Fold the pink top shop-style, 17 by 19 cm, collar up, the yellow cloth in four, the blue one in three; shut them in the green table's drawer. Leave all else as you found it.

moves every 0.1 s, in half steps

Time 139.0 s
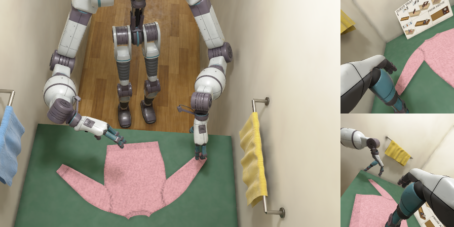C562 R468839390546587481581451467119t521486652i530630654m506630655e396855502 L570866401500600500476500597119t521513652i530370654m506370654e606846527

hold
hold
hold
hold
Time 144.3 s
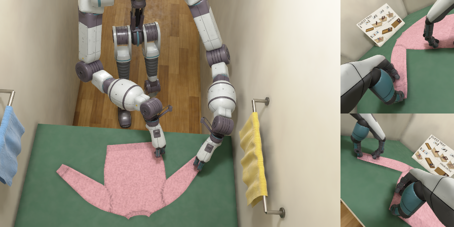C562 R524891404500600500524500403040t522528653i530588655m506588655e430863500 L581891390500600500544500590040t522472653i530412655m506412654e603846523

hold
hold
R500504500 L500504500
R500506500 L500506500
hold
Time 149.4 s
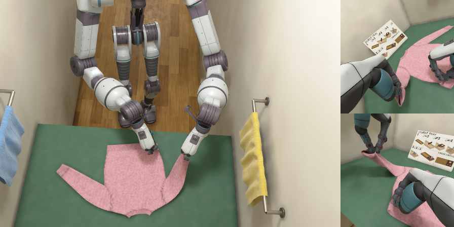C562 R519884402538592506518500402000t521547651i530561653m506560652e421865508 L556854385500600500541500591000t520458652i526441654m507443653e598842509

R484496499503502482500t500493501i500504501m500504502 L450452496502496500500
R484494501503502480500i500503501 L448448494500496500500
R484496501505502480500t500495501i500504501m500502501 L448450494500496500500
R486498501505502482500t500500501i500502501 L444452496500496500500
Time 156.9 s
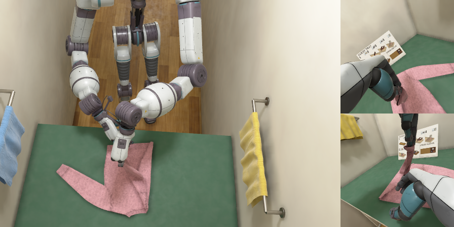C562 R487879413570570509513500401060t521518653i530598655m506598654e408867540 L481843370500600500512500599000t520458652i526441654m507443653e561824473

L542470494500502500500
L544472494
L550476494502502500500
L554478494
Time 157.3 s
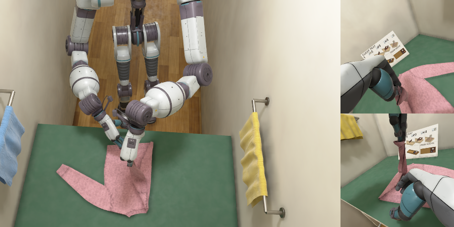C562 R487879413570570509513500401060t521518653i530598655m506598654e408867540 L490837369500600500513500599000t520458652i526441654m507443653e568822473

L560484494500502500500
L564490493500504500500e548492508
L570496493500504500500e552492512
L574500493500504500500
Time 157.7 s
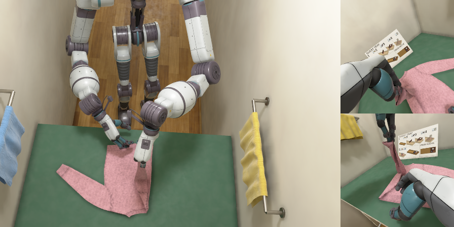C562 R487879413570570509513500401060t521518653i530598655m506598654e408867540 L506835368500600500516500599000t520458652i526441654m507443653e578821475

L574504493500504500500
L574506493500504500500
L572504497500504500500
L568506499500504500500
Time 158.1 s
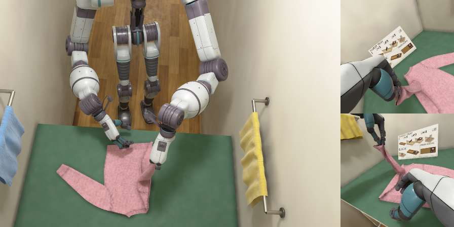C562 R487879413570570509513500401060t521518653i530598655m506598654e408867540 L522836367500600499519501598000t520458652i526441654m507443653e588821480

L562512500500504500500
L556520500502504500500
L550524500500504500500
L544526502500504500500
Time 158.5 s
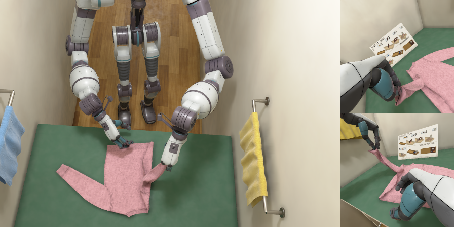C562 R487879413570570509513500401060t521518653i530598655m506598654e408867540 L534840367500600500522500597000t520458652i526441654m507443653e595821484

L542530504
L538532504500502500500
L534534503500504500500
L530530503
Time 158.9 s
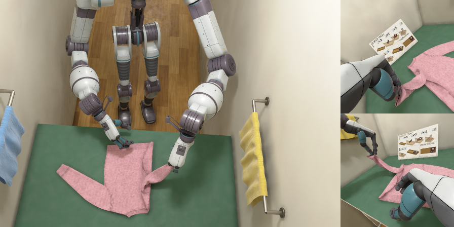C562 R487879414570570509513500401060t521518653i530598655m506598654e408867540 L542847368500600500525500597000t520458652i526441654m507443653e600823489

L518518501
hold
L500500500
hold
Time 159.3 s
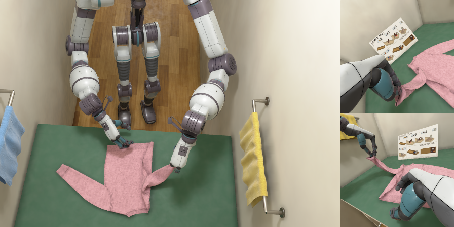C562 R487879413570570509513500401060t521518653i530598655m506598654e408867540 L543848368500600500525500597000t520458652i526441654m507443653e601824490

hold
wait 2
R512500496500502508500t500503500i500497500m500498500
R524498493499506514500t500507500i500494500m500494500
R532498491499506518500t500510500i500491500m500491500
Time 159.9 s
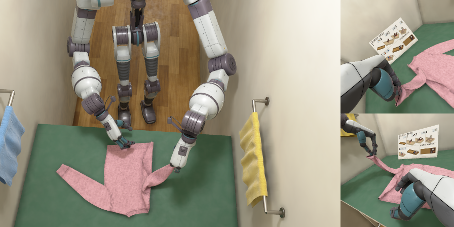C562 R488879413568573508512500401057t521519653i530596655m506597654e410868539 L543849368500600500525500597000t520458652i526441654m507443653e601824490

R534500491499506520500t500511500i500489500m500489500
R538500490499506522500t500509500i500494500m500495500
R539500488499508524500t500502500i500494500m500495500e529504467
R543502486499508526500t500502500m500496500e516500459
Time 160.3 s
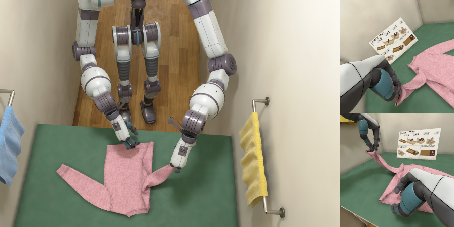C562 R495880411556582505507501400035t521531653i529586655m506587654e418869533 L543849368500600500525500597000t520458652i526441654m507443653e601824490

R543504486497508528500i500497500m500498500e524500455
R545504486497510530500t501507498i500494498m500498499e526500451 Le506496498
R547506488499510530500t500501500i501500500m500499500e520496441
R543504484501510530500i500502500e515490431
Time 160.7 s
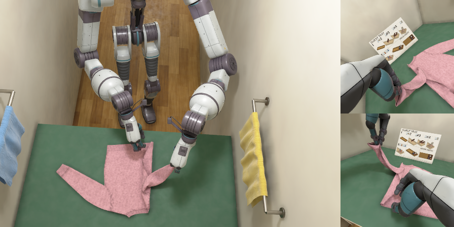C562 R505881407535594500499500400026t522535652i530580654m506583654e423869522 L543849368500600500524500597000t520458652i526441654m507443653e601824490

R539508486501508528500e515486431
R535512487501508526500i500501500e524490441
R532514489503508524500e526488443
R530514489503506522500e518484441
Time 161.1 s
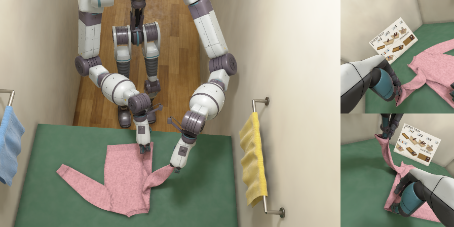C562 R512885404516599499492501400030t521532653i530583655m506583654e427866509 L543849368500600500525500597000t520458652i526441654m507443653e601824490

R527510487501506520500e520486449
R520516493501506518500e524490461
R518514495501504516500e519490465
R510502492500502510500e511490474
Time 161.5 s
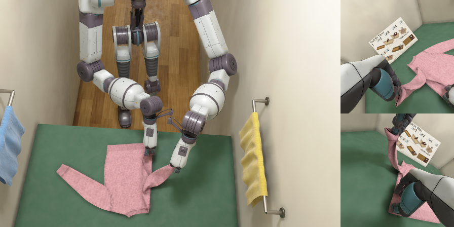C562 R516887402502600500488500401030t521532653i530583655m506583654e432864499 L543849368500600500525500597000t520458652i526441654m507443653e601824490

Re504496490
hold
R500502502
hold
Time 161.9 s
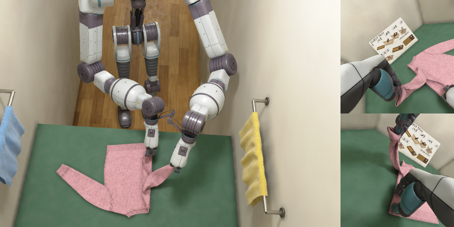C562 R517887402500600499488500401030t521532653i530583655m506583654e432863498 L543849368500600500525500597000t520458652i526441654m507443653e601824490

hold
hold
R498508500500506500500e498498496
R496518500500512500500e496496494
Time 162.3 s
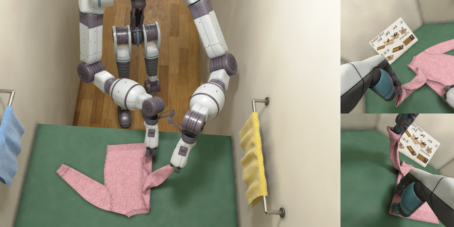C562 R517888402500600499487500401030t521532653i530583655m506583654e432863498 L543849368500600500525500597000t520458652i526441654m507443653e601824490

R496520500e498498498
R500516500e500500502
hold
R500502500
